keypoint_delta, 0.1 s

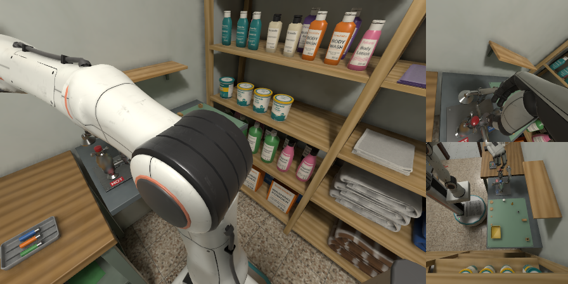R -391 335 496, 0 100 9, -1 -9 100, 31, tips 22 40 176, 33 93 178, 9 92 177, -14 57 94, -30 56 84. Base. Head -51 39. Camera 1429, 0 63 78, 100 0 0

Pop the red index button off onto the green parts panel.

R480510477501500499501500499t500500500m500500500r500500500l500500500 B500500500
